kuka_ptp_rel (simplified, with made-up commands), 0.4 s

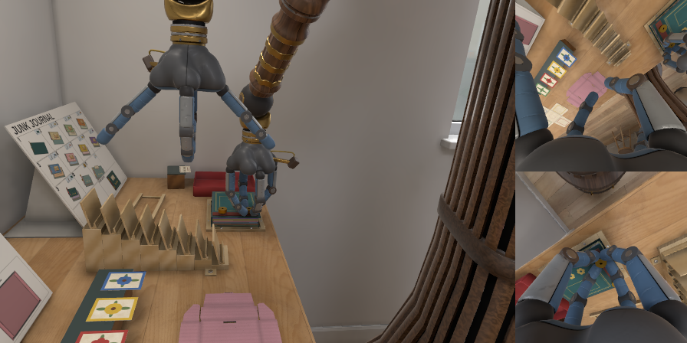R joints -66 90 141 113 116 45 91, 468 -55 57, 0 0 -100, 86 51 0, 15, tips 0 -17 179, 16 -6 177, 7 17 179, -18 6 179. L joints 45 106 -120 124 -94 56 4, 540 201 269, 0 0 -100, 29 -96 0, 24, tips 0 22 179, 146 0 157, 0 -21 178, -146 0 158. Torso joints 504. Base. Camera 318 795 434, 15 -94 -30, -98 -18 6

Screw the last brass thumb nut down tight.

R: PTP_REL {A1 5.23, A2 3.83, A3 5.11, A4 0.14, A5 -0.33, A6 -6.37, A7 36.82}
R: GRIP(0.8)
R: SET_thumb({thumb_x 1.0, thumb_y 0.1, thumb_z -0.1})
R: SET_index({index_x 1.5, index_y 4.0, index_z 1.6})
R: SET_middle({middle_x -2.0, middle_y 1.2, middle_z 0.5})
R: SET_ring({ring_x 0.3, ring_y -6.3, ring_z -0.2})
L: PTP_REL {A1 0.03, A2 0.06, A3 0.03, A4 0.16, A5 -0.07, A6 -0.01, A7 0.14}
L: GRIP(24.2)
